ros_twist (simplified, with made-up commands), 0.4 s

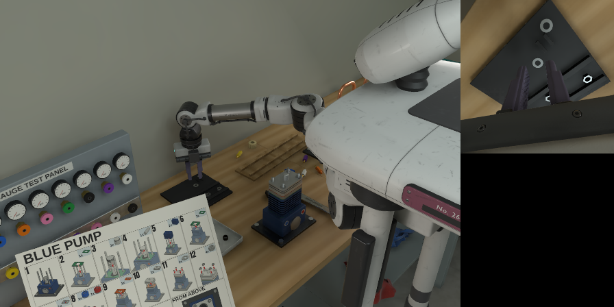R 846 -8 869, -1 0 -100, -49 -87 1, 23. Base. Camera -176 713 1751, 64 -55 -54, -67 -74 -3

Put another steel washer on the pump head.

twist: {linear: {x: -0.007, y: 0.004, z: -0.055}, angular: {x: 0.00, y: 0.00, z: 0.00}}
gripper: {position: 0.023}
cmd_vel: {linear: {x: 0.000, y: 0.000}, angular: {z: 0.000}}
